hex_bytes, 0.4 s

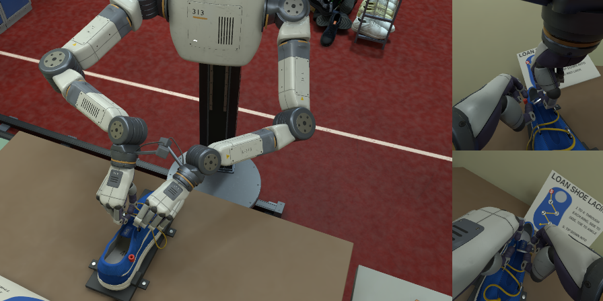R -206 945 580, 12 98 -17, -39 -11 -91, 0, tips 17 36 106, 19 50 107, 7 45 62, -10 42 56, -22 41 51. L -175 938 563, -57 75 -33, 27 55 79, 5, tips 18 -33 106, 18 -62 108, 6 -44 74, -10 -41 65, -22 -40 58. Base. Camera 1945, 3 76 65, 100 -4 0

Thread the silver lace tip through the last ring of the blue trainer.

7F285F86D7416456F9FFF8008008008008008008008008008048167F68008008006E47FE85193B8F170FF2980080080080080080080080080080080E80B80C80E816800800800
